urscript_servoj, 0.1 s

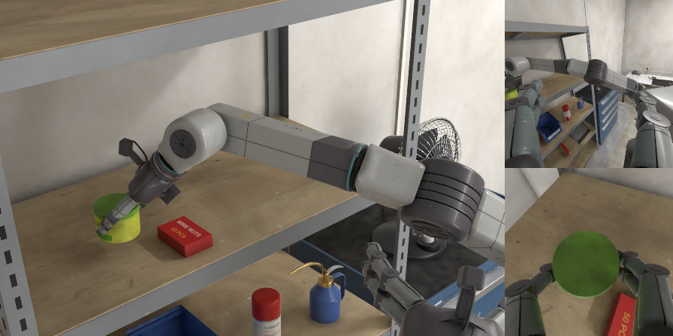R joints 128 -12 131 44 47 54 -96, 826 -312 1473, 66 -20 -73, -29 -96 0, 67, tips 0 -46 146, 12 38 146, -12 39 147. L joints 69 32 -16 105 -58 73 -117, 350 80 1640, -8 -99 -7, -99 9 -15, 126, tips 0 75 145, 12 -74 147, -12 -74 147. Torso joints 416. Camera 480 660 2048, 10 -89 -44, -99 -10 -3
servoj([2.2292, -0.2099, 2.2914, 0.7762, 0.8271, 0.9374, -1.6742]) # right
rq_move(119) # right
set_thumb([0.000, -0.046, 0.146]) # right
set_index([0.012, 0.038, 0.146]) # right
set_middle([-0.012, 0.039, 0.147]) # right
servoj([1.2071, 0.5641, -0.2866, 1.8324, -1.0037, 1.2819, -2.0388]) # left
rq_move(0) # left
set_thumb([0.000, 0.075, 0.145]) # left
set_index([0.012, -0.074, 0.147]) # left
set_middle([-0.012, -0.074, 0.147]) # left
set_torso([0.416])

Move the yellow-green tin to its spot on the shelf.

servoj([2.2004, -0.2501, 2.2981, 0.7475, 0.8398, 0.9433, -1.6419]) # right
rq_move(148) # right
set_thumb([0.000, -0.020, 0.142]) # right
set_index([0.012, 0.017, 0.142]) # right
set_middle([-0.012, 0.019, 0.143]) # right
